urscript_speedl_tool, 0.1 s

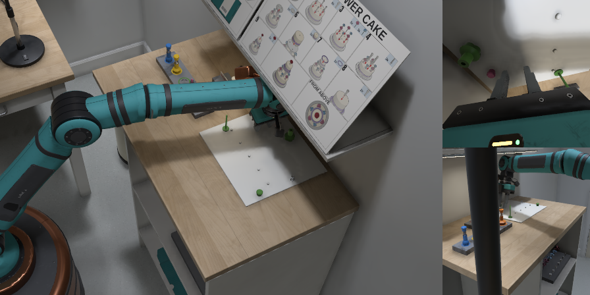R 189 1377 1148, -11 96 25, -91 0 -40, 32. Camera 1415, 3 79 61, 100 -4 0

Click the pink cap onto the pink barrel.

speedl(in_tool([-0.010, -0.122, -0.001, 0.00, 0.00, 0.00]), a=5)
rq_move(180)
